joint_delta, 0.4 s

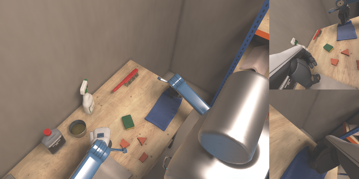R joints -11 16 16 110 -8 -94 71, 470 -549 24, -1 17 -99, 9 -98 -17, 13, tips 22 48 177, 30 88 178, 6 78 178, -17 80 173, -39 84 155. L joints 59 50 -89 129 34 -56 44, 532 74 194, 0 0 -100, -71 70 0, 37, tips 21 -37 177, 30 -96 179, 6 -95 178, -18 -96 172, -39 -99 155. Torso joints 673. Camera 123 358 1401, 35 -46 -82, -79 -62 1

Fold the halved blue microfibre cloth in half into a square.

R505496508495524490490487t500506500i500493500m500491500r500492500l500493500 L500500500500501500500501t500501500m500500500r500500500l500500500
